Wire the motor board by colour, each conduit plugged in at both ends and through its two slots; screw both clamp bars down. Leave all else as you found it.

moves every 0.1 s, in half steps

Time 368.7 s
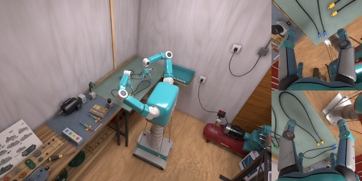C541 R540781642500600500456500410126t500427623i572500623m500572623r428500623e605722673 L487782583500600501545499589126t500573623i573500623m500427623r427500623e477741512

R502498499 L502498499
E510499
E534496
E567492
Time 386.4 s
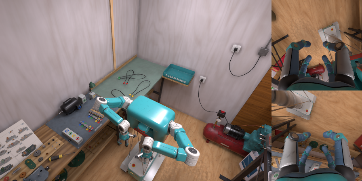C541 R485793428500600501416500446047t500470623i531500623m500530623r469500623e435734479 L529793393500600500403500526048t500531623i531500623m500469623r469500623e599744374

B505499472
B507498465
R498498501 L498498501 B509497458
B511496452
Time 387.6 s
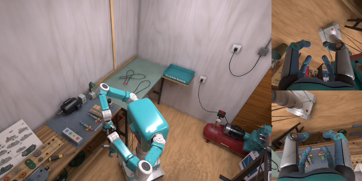C541 R449793456500600501400500500047t500470623i531500623m500530623r469500623e433734524 L466793403500600500432500574048t500531623i531500623m500469623r469500623e519744349

L497498501 B522477441
B522475440
B522473442
B521470444
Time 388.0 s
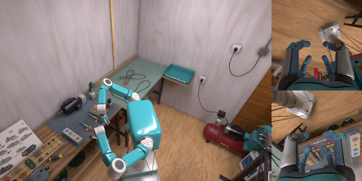C541 R436793473500600501403500524047t500470623i531500623m500530623r469500623e437734542 L441793417500600500452500588048t500531623i531500623m500469623r469500623e479744353

B520468447
B519465451
B518463456
B516461460
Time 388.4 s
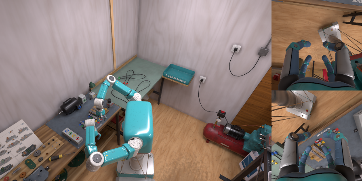C541 R429793489500600501410500544047t500470623i531500623m500530623r469500623e445734557 L421793434500600500472500596048t500531623i531500623m500469623r469500623e444744363

B514459465
B512457472
B511455479
B509454486
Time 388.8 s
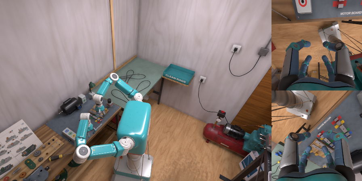C541 R425793501500600501417500556047t500470623i531500623m500530623r469500623e452734567 L409793448500600500486500599048t500531623i531500623m500469623r469500623e421744375

B506453493
B503451500
L505496497 B501450509
L505496497
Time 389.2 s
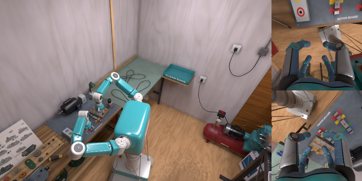C541 R423793505501600500420500560047t500470623i531500623m500530623r469500623e454734570 L406793452500600500490500600048t500531623i531500623m500469623r469500623e412744380

B497449515
B496450504
B497452489
B498452487
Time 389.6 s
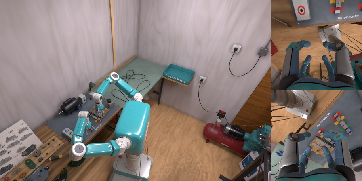C541 R424793505500600501420500560047t500470623i531500623m500530623r469500623e452734570 L406793452500600500491500600048t500531623i531500623m500469623r469500623e413744379

B499450498
B499450504
B498450502
B498449498
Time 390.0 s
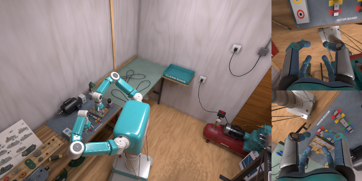C541 R423793506500600501421500561047t500470623i531500623m500530623r469500623e453734571 L404793454500600500492500600048t500531623i531500623m500469623r469500623e409744382

B499449492
B500449493
B501448502
B501447506
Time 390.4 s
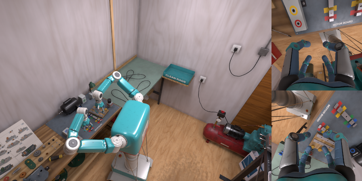C541 R422793513501600500425500567047t500470623i531500623m500530623r469500623e458734575 L400793461500600500499500600048t500531623i531500623m500469623r469500623e401744389

B500446506
B500446506
B500445499
B500445501
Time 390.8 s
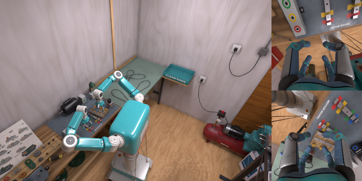C541 R423793517501600500429500570047t500470623i531500623m500530623r469500623e461734577 L398793467500600500504500600048t500531623i531500623m500469623r469500623e395744394

B500444503
B501443503
B501442504
B500442504
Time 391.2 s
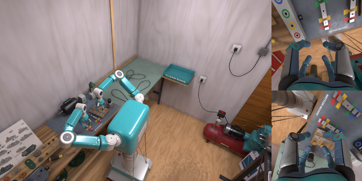C541 R422793521501600500433500574047t500470623i531500623m500530623r469500623e464734579 L395793473500600500509500600048t500531623i531500623m500469623r469500623e388744400

B500441504
B500440505
B499439505
B499438506
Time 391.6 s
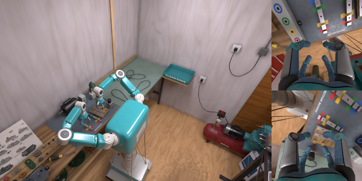C541 R422793525501600500436500577047t500470623i531500623m500530623r469500623e466734581 L392793478500600500514500599048t500531623i531500623m500469623r469500623e382744406

B499438503
B499437506
B498436508
B498436509
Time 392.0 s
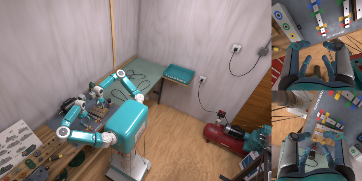C541 R422793528501600500438500579047t500470623i531500623m500531623r469500623e468734583 L391793481500600500516500599048t500531623i531500623m500469623r469500623e378744410

B498436503
B498436500
L501498502 B498436501
B497435500
